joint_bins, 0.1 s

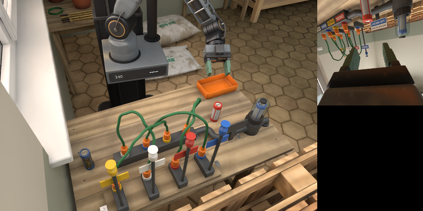R joints -62 24 115 -81 56 -48, 414 328 189, 85 -16 -50, 19 98 0, 60. Torso joints 464. Base. Camera 1049 -69 752, -66 17 -73, 23 97 1

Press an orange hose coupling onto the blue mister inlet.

done
